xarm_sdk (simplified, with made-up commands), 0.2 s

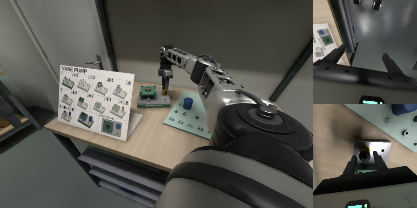R 450 -617 106, 0 0 -100, -80 59 0, 48. L 402 38 288, 0 0 -100, 0 100 0, 110. Base. Head -52 36. Camera 94 -69 437, 50 -64 -59, -79 -62 0
right.set_servo_cartesian([450.2, -617.3, 105.6, -180.0, 0.0, -126.5])
right.set_gripper_position(372)
left.set_servo_cartesian([402.3, 38.3, 287.9, -180.0, 0.0, -180.0])
left.set_gripper_position(850)
base.move(0.0, 0.0, 0.0)
head.move(-52.0, 36.0)

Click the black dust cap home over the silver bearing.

right.set_servo_cartesian([417.0, -626.7, 119.6, -180.0, 0.0, -126.6])
left.set_servo_cartesian([402.0, 38.4, 288.0, -180.0, 0.0, -180.0])
